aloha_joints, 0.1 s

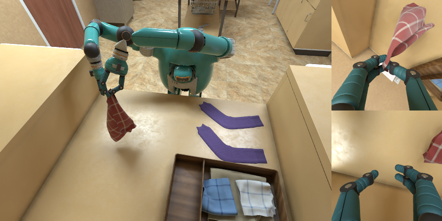R joints 86 113 -60 118 110 -83 1, 381 -412 206, 16 4 -99, 87 47 16, 36, tips 0 -27 146, 12 26 147, -12 26 147. L joints 143 5 -84 36 -82 72 -172, 565 -242 388, 61 -26 -75, -34 77 -54, 0, tips 0 1 142, 12 -5 146, -12 -4 145. Torso joints 458. Base. Camera 1010 120 878, -62 -17 -77, -22 98 -5
[2.493, 0.087, -1.470, 0.632, -1.430, 1.248, -3.010, 0.00, 0.000, 0.001, 0.142, 0.012, -0.005, 0.146, -0.012, -0.004, 0.145, 1.499, 1.975, -1.044, 2.064, 1.913, -1.444, 0.015, 0.29, 0.000, -0.027, 0.146, 0.012, 0.026, 0.147, -0.012, 0.026, 0.147, 0.458, 0.000, 0.000, 0.000]

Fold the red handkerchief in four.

[2.473, 0.109, -1.481, 0.704, -1.447, 1.210, -2.941, 0.00, 0.000, -0.014, 0.133, 0.012, 0.010, 0.138, -0.012, 0.010, 0.138, 1.501, 1.951, -1.034, 2.060, 1.890, -1.489, 0.008, 0.29, 0.000, -0.028, 0.146, 0.012, 0.026, 0.147, -0.012, 0.027, 0.147, 0.458, 0.000, 0.000, 0.000]
